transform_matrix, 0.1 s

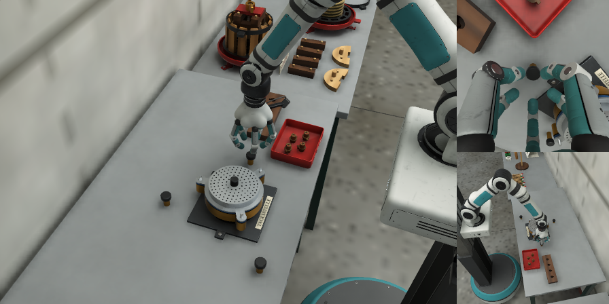R 546 -83 89, 0 0 -100, 15 99 0, 48, tips 0 -32 147, 30 -10 146, 19 26 146, -18 26 146, -30 -9 146. Base. Camera 230 870 1010, 27 -67 -69, -92 -39 2
matrix: -0.988 0.154 0.001 0.546 0.154 0.988 -0.001 -0.083 -0.001 -0.001 -1.000 0.089; gripper: 0.048; thumb: 0.000 -0.032 0.147; index: 0.030 -0.010 0.146; middle: 0.019 0.026 0.146; ring: -0.018 0.026 0.146; little: -0.030 -0.009 0.146
base: 0.000 0.000 0.000

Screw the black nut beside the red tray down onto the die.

matrix: -0.988 0.155 0.000 0.545 0.155 0.988 -0.001 -0.083 -0.001 -0.001 -1.000 0.077; thumb: 0.000 -0.031 0.147
